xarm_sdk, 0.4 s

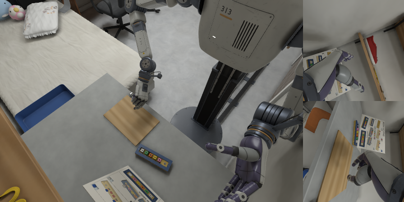R 388 -271 861, 59 -32 -74, 48 88 0, 19, tips 15 23 125, 15 71 126, 6 43 74, -10 40 66, -22 39 59. L 526 191 1257, 79 -59 14, -61 -75 26, 96, tips 15 12 123, 21 -106 124, 4 -106 125, -13 -107 122, -28 -104 102. Base. Camera 652 135 1642, -37 -38 -85, -68 73 -3
right.set_servo_cartesian([387.6, -270.7, 861.3, 180.0, 42.3, 151.2])
right.set_gripper_position(167)
right.move_thumb(15.1, 23.1, 124.9)
right.move_index(15.3, 70.8, 125.8)
right.move_middle(6.2, 43.1, 74.1)
right.move_ring(-10.1, 40.1, 66.2)
right.move_little(-21.7, 39.4, 59.3)
left.set_servo_cartesian([525.7, 191.5, 1257.0, 61.9, -72.6, 80.1])
left.set_gripper_position(850)
left.move_thumb(15.0, 12.0, 123.1)
left.move_index(21.1, -105.6, 124.2)
left.move_middle(4.0, -106.2, 125.3)
left.move_ring(-12.6, -106.9, 121.5)
left.move_little(-28.2, -104.4, 102.2)
base.move(0.0, 0.0, 0.0)

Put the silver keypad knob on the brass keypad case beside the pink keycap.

right.set_servo_cartesian([350.4, -319.8, 860.4, 180.2, 53.1, 163.2])
right.set_gripper_position(168)
right.move_thumb(15.3, 23.0, 124.8)
right.move_index(15.2, 71.0, 125.8)
right.move_middle(6.1, 43.1, 74.2)
right.move_ring(-10.2, 40.0, 66.2)
right.move_little(-20.8, 39.4, 58.8)
left.set_servo_cartesian([525.5, 191.4, 1257.0, 61.8, -72.6, 80.3])
base.move(-0.1, 0.0, 0.0)
